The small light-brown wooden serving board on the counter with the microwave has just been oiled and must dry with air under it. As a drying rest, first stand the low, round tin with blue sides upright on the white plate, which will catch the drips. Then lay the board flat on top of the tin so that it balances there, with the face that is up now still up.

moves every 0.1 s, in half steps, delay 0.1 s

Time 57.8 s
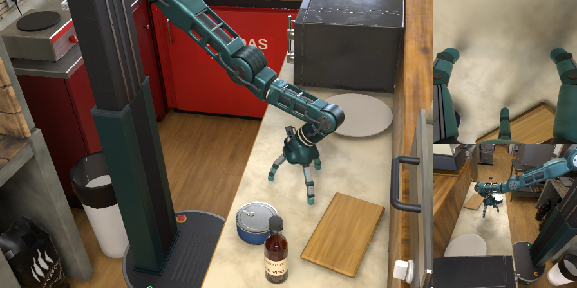C538 R544757518500600500596500472148t500416653i573542653m427542653e510676549

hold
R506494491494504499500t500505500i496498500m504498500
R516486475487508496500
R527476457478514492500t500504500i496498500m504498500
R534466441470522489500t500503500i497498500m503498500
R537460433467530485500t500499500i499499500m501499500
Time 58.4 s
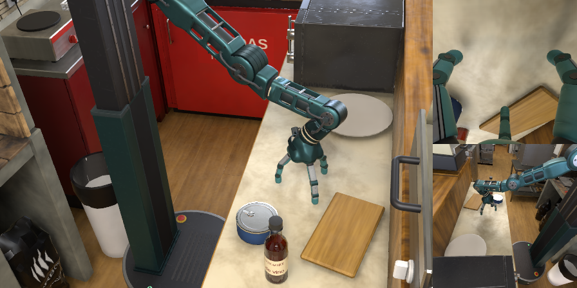C538 R548753511504599487593492464141t500421653i568539653m432539653e511675548

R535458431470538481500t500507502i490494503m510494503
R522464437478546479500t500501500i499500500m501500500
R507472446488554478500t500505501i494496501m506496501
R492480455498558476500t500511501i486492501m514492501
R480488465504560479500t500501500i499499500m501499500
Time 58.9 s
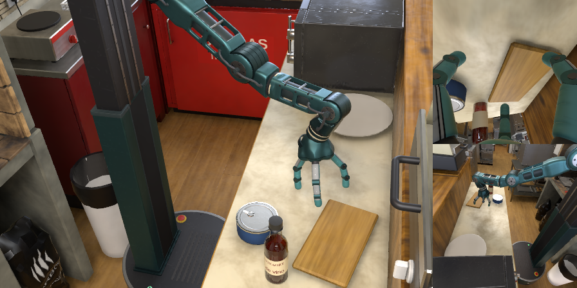C538 R554743493509593464566467433127t500426654i561535654m439535654e511671543

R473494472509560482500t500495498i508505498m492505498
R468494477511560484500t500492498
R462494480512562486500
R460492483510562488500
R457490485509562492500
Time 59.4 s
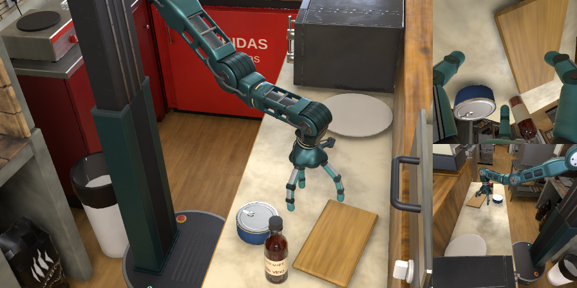C538 R545741486504595468512468406135t500424653i566538653m434538653e502674537

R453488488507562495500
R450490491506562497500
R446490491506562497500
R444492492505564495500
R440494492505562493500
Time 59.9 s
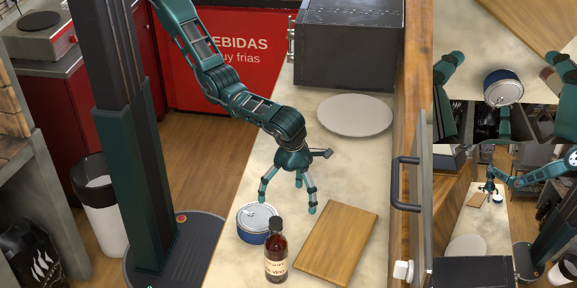C538 R532738483492597476455475414136t500424652i566538653m434538653e492682536

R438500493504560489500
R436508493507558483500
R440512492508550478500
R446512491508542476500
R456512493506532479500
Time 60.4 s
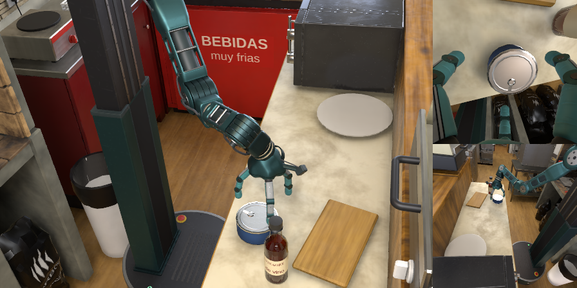C538 R515740482497599487415490449136t500424652i566538653m434538653e477692539

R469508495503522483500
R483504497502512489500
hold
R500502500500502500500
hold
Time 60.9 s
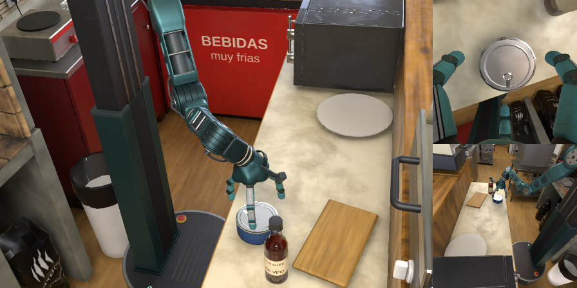C538 R509741481506599490407502462136t500424652i566538653m434538653e469696542

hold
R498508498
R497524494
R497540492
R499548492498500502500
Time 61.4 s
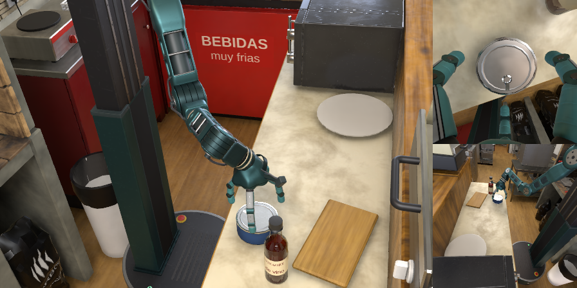C538 R509746480506599490407501462136t500424652i566538653m434538653e469696542

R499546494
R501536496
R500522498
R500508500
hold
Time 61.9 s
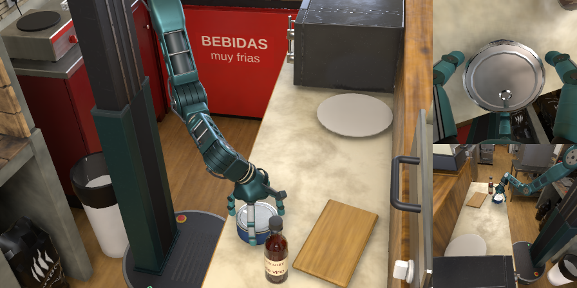C538 R509755479505599489407500462136t500424652i566538653m434538653e469696541

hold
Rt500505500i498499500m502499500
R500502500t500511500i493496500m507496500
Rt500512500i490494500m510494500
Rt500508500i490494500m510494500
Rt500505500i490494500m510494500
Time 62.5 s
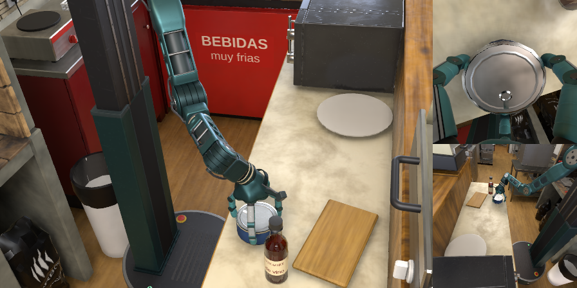C538 R509755479505599489407500462116t500435652i558533653m442533653e469696541

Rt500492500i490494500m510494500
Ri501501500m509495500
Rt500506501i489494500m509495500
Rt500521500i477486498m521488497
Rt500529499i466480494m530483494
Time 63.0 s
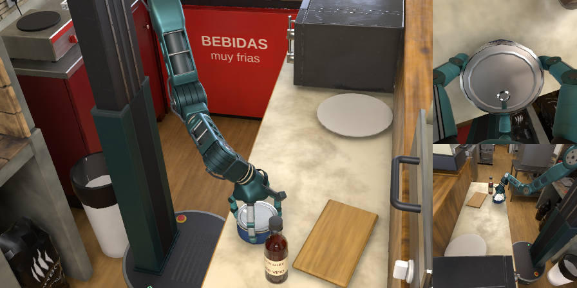C538 R509755479505599489407500462106t500433653i553530653m452528653e469696541

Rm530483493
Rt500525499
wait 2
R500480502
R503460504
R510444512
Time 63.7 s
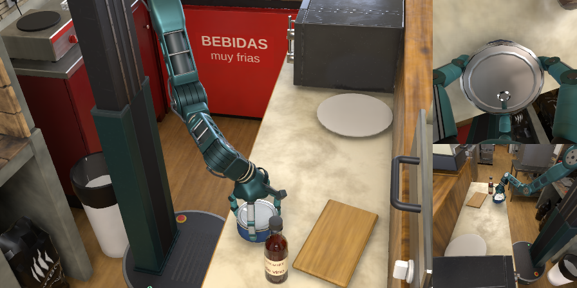C538 R509753479504599489407500462104t500435653i552530653m453527653e469696541

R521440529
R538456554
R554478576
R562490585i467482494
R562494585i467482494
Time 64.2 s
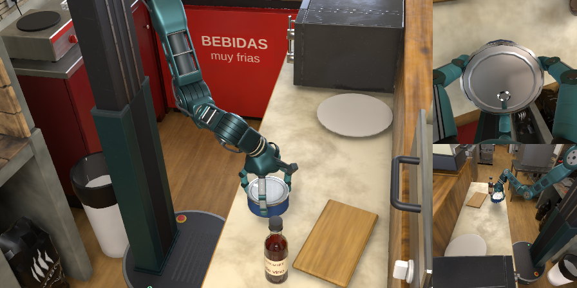C538 R521742494504599489407500462104t500435653i552530653m453527653e473701552

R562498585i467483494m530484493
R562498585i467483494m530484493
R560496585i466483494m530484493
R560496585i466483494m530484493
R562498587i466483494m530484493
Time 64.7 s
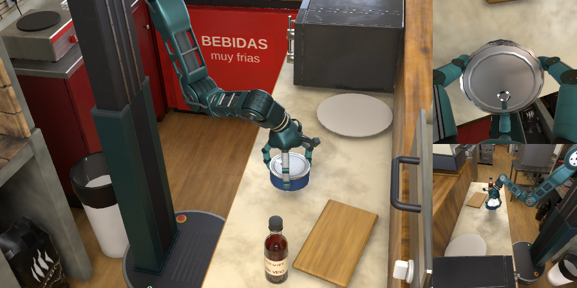C538 R536742515504599489407500462103t500435653i552530653m453527653e475704562

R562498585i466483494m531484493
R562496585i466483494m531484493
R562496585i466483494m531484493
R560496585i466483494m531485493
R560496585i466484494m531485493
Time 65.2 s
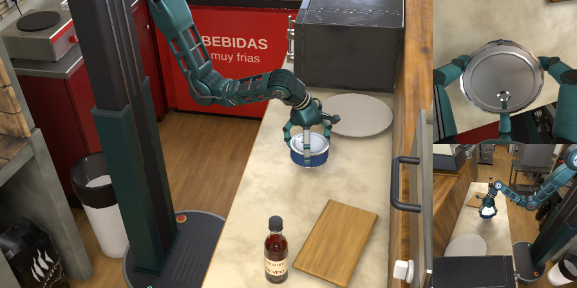C538 R553742539504599489407499462103t500435653i552530653m453527653e480706571

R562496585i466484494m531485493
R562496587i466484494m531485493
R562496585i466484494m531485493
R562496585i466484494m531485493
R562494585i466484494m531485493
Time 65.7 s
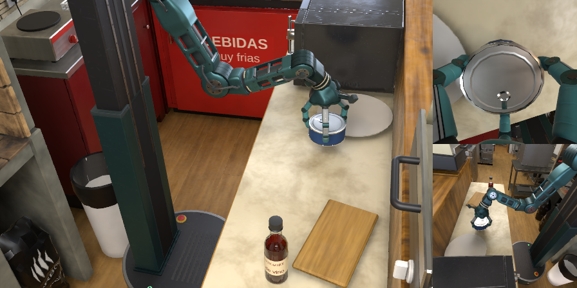C538 R572742565504599489407499462103t500435653i552530653m453527653e491702580

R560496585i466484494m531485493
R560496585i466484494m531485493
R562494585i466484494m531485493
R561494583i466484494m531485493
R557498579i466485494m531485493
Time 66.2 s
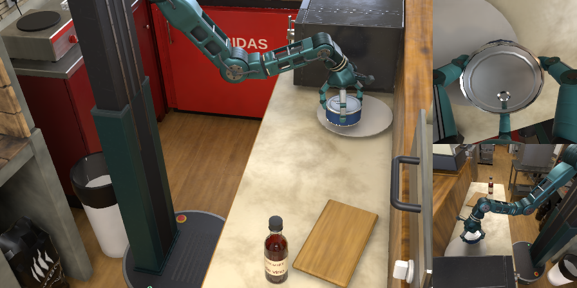C538 R588742586504599489407499462103t500435653i552530653m453527653e502697586

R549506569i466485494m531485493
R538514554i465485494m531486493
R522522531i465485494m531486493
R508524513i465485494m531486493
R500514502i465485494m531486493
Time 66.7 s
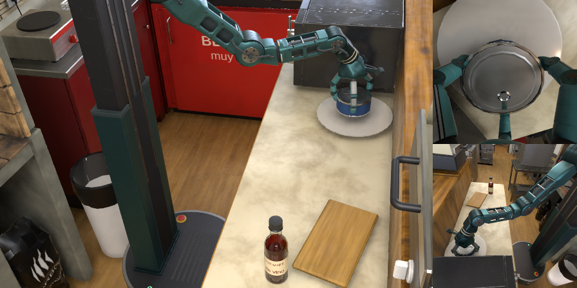C538 R598747601504599489407499462103t500435653i552530653m453527653e513687594

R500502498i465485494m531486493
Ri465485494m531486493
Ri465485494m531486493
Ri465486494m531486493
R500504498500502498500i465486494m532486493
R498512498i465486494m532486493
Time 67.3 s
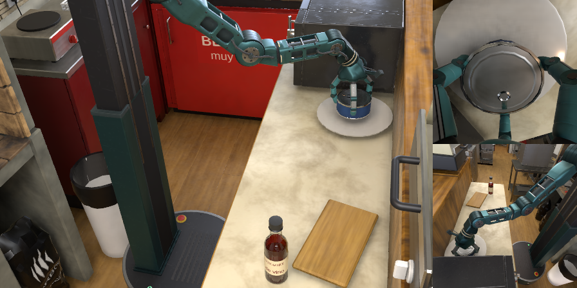C538 R598749601504599489407500462103t500435653i552530653m453527653e513687594

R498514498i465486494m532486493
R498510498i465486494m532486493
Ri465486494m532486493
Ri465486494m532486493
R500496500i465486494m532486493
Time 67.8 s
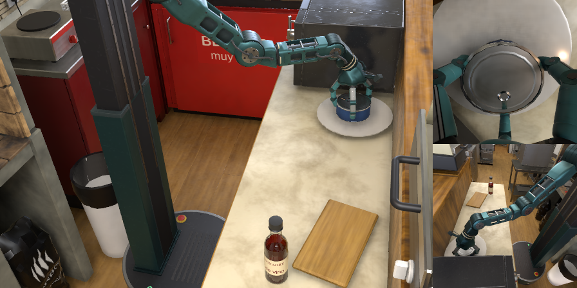C538 R598752600505599489407500463103t500435653i552530653m453527653e513688594

Ri465486494m532486494
R500498500t500522500i471487496m527488495
Rt500514501i478491499m521492498
Rt500492500i501504502m495506502
Rt500469491i529518494m473516496
Rt500464487i534520490m456526486
R498502500t500470485i534519485m464521486
Rt500485490i520511487m478513487
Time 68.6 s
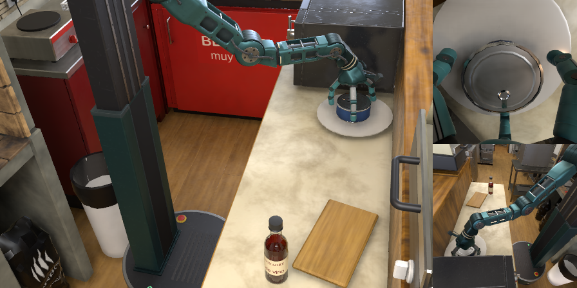C538 R598752600505599489407501463148t500407646i575543650m427542650e513687594

Rt500492494
hold
Rt500499498
R500498500t500506505i498499502m502499501
R500480500t500507506i495497503m505497503
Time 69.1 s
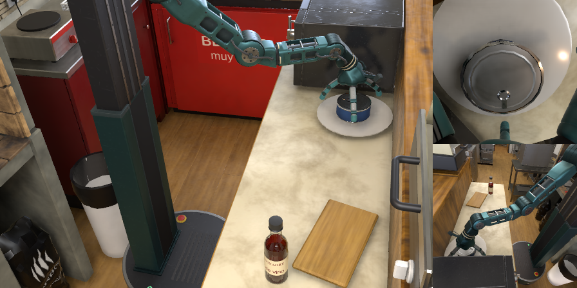C538 R598752600505599489407501463148t500392636i594554638m406554638e513687594

R500456498
R495442493i496498502m504498502
R491438481496502503500t500502501
R478454453489504506500t500506503i494496504m507496504
R465472425483508509500t500500499i499500500m501500500
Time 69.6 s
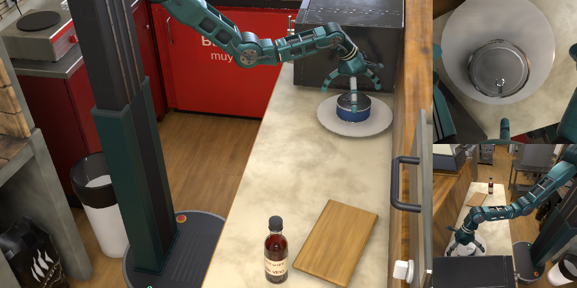C538 R597740598505599488407500463148t500399642i589551641m411551641e512689593

R454484409480510512500t500498499
R450486401480512514500i502501499m498501499
R451486397482514515500
R453486395485514517500
R457482394487514517500
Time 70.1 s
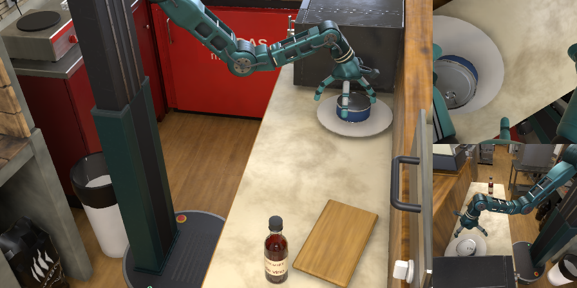C538 R583734571491595471405483475148t500399641i588551642m412551641e508692585

R459480392489514518500
R463478391493514517500
R463478391497512519500
R463476391499512516500
R463472391498512514500
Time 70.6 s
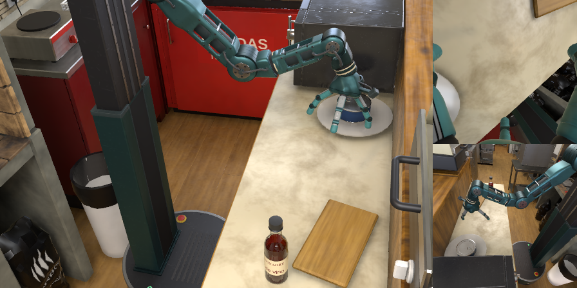C538 R573729544474591467406468487148t500399641i588551642m413550642e510690575

R463470393500510512500
R463470393500510510500
R463468393499508506500
R463466393499508504500
R465466392496506501500
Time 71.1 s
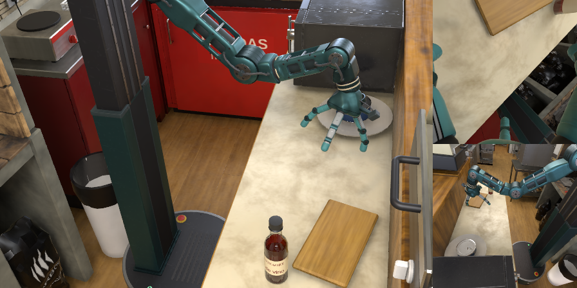C538 R562721514461587470409459497148t500399641i588551642m413550642e512682559

R469464390493504497500
R475464391491504495500
R481462392488502492500
R487460393486500490500
R490460396482500489500
